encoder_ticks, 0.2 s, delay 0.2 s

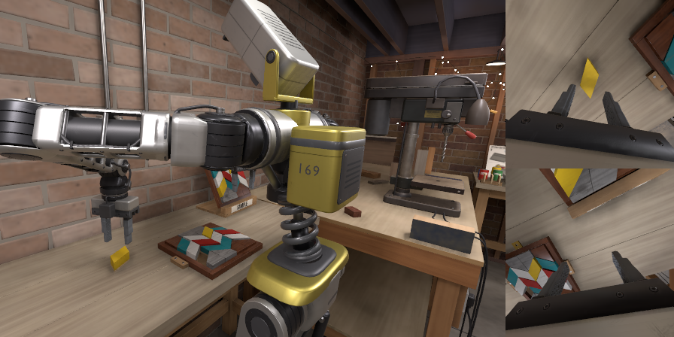R joints 104 60 -113 123 -90 77 69, 364 -232 151, 0 0 -100, -14 -99 0, 80. L joints 95 52 -116 106 -93 68 -6, 420 244 83, 0 0 -100, -86 -50 0, 51. Torso joints 477. Base. Camera -288 552 439, 60 -77 -20, -78 -62 4
3234,2728,763,3445,1029,2925,2837,80,3130,2645,729,3256,989,2822,1978,51,477,0,0,2048

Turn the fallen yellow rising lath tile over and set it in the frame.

3234,2728,763,3445,1029,2925,2837,80,3075,2615,720,3207,961,2775,1935,51,477,0,0,2048
